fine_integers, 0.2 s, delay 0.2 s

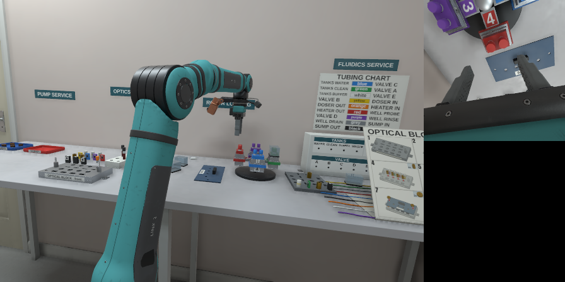R 633 -394 194, -1 0 -100, -92 38 1, 71. Base. Camera -320 -126 312, 97 -15 -17, -14 -99 5
63281,-39407,19417,17400,-26084,-31,7102,0,0,0

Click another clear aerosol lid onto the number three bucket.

68194,-26381,16512,16224,-26886,-81,7102,2,5,2
